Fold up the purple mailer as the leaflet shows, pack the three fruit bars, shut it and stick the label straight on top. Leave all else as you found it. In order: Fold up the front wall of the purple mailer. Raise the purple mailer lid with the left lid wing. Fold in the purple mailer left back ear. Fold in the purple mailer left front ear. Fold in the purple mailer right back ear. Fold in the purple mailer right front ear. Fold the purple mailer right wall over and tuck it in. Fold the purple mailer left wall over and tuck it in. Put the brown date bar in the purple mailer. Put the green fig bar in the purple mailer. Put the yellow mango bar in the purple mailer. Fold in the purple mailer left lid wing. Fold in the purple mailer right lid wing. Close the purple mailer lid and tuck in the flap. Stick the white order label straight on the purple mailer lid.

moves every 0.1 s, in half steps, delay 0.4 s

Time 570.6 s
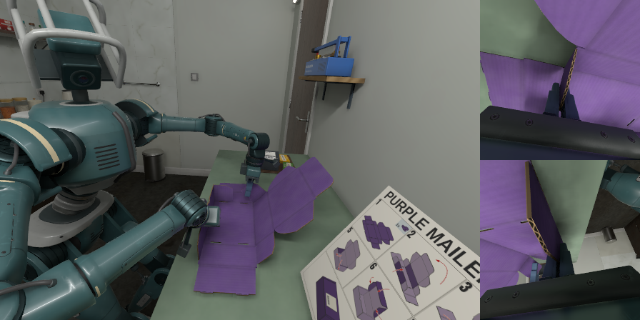C521 R478606390505570571400504503003e427573293 L511609438486599500497500400003e472555497

hold
L497504503499498486500
L495508503501498472500
L492510503500498466500
L493510502500498466500
L493510502500500466500
L493510502499500465500
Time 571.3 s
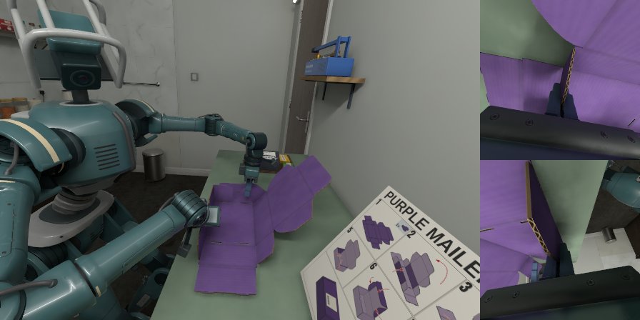C521 R478606390505571571400504503003e427573293 L510610438493600500497499400002e472555498

L493510502499498465500
L495508503500498466500
L496508502500498466500
L496508502499500465500
L497512500498500469500
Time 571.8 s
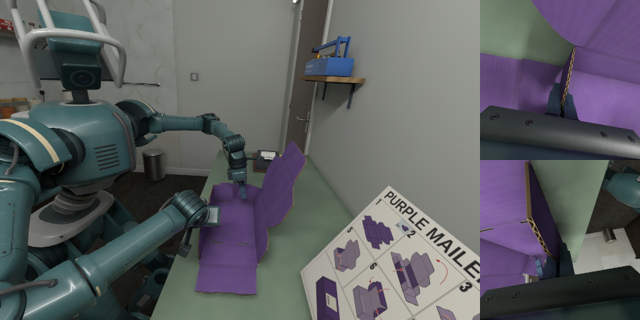C521 R478606390505570571400504503003e427573293 L508612438524597499497499400002e467556508

L499516502499500476500
L500518500500498487500
L499518502
hold
hold
